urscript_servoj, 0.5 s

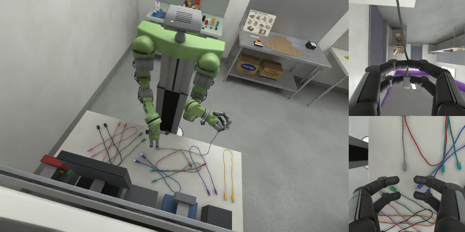R joints -27 -21 84 56 114 161 125, 426 2 141, -2 9 -100, 98 22 0, 26, tips 18 -21 131, 18 21 131, -18 21 131, -18 -21 131. L joints -7 -13 42 127 30 147 57, 303 404 360, -4 94 -34, -100 -5 0, 0, tips 19 7 130, 18 -4 129, -18 -13 130, -18 14 130. Torso joints 742. Base. Camera 894 108 1124, -59 -3 -81, -23 96 14
servoj([-0.4723, -0.3608, 1.4615, 0.9755, 1.9820, 2.8160, 2.1862]) # right
rq_move(202) # right
set_thumb([0.018, -0.021, 0.131]) # right
set_index([0.018, 0.021, 0.131]) # right
set_middle([-0.018, 0.021, 0.131]) # right
set_ring([-0.018, -0.021, 0.131]) # right
servoj([-0.1250, -0.2301, 0.7327, 2.2120, 0.5295, 2.5678, 0.9957]) # left
rq_move(255) # left
set_thumb([0.019, 0.007, 0.130]) # left
set_index([0.018, -0.004, 0.129]) # left
set_middle([-0.018, -0.013, 0.130]) # left
set_ring([-0.018, 0.014, 0.130]) # left
set_torso([0.742])
set_base([0.000, 0.000, 0.0000])

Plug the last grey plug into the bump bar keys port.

servoj([-0.5104, -0.3559, 1.4078, 0.9936, 2.0352, 2.7260, 2.2909]) # right
servoj([-0.1247, -0.2221, 0.7427, 2.2078, 0.5246, 2.5673, 0.9812]) # left
set_thumb([0.018, -0.014, 0.111]) # left
set_index([0.018, 0.027, 0.099]) # left
set_middle([-0.018, 0.019, 0.101]) # left
set_ring([-0.018, -0.019, 0.102]) # left
set_torso([0.738])
set_base([0.000, 0.000, -0.0002])
